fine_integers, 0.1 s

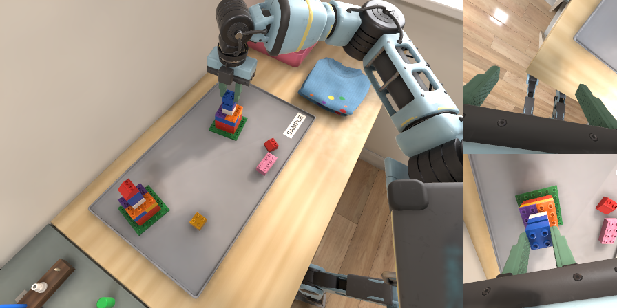R 514 -452 924, 1 -1 -100, -99 17 -1, 30. L 415 133 1024, 0 0 -100, 0 -100 0, 110. Base. Camera 415 27 1431, 9 -50 -86, -97 -24 4
51408,-45191,92359,-20263,23997,-162,3041,41534,13313,102435,31415,5,-7,11000,0,0,0

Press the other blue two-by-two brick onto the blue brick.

51409,-45179,91917,-20267,23989,-168,2041,41555,13332,102441,31415,4,-7,11000,-6,-8,0
